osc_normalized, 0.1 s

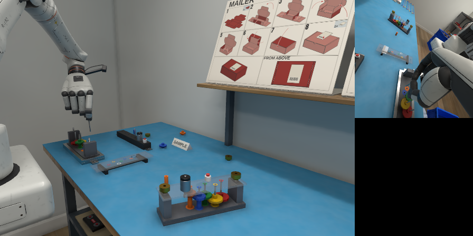R 423 361 125, 0 -9 -100, -31 -95 9, 0, tips 25 56 154, 27 75 156, 9 64 89, -14 61 79, -31 59 72. Base. Camera 93 -605 361, 61 76 -23, 78 -62 -1

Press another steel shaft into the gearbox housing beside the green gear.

[-0.039, -0.002, -0.076, -0.003, -0.004, -0.050, 1.00, 0.000, 0.000, 0.000, 0.000, 0.000, 0.000, 0.000, 0.000, 0.000, 0.000, 0.000, 0.000, 0.000, 0.000, 0.000, 0.000, 0.000, 0.000]
